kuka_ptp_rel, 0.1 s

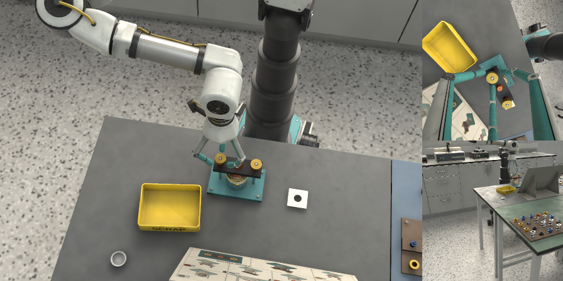R joints 76 37 -106 131 65 -79 -33, 381 -51 913, 0 0 -100, -67 74 0, 40, tips 0 -27 200, 23 13 200, -23 13 200. Torso joints 482. Base. Camera 943 132 2065, -46 -17 -87, -33 94 -1

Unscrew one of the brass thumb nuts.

PTP_REL {A1 -1.49, A2 0.19, A3 1.54, A4 0.04, A5 -0.45, A6 -1.19, A7 12.40}
GRIP(40.6)
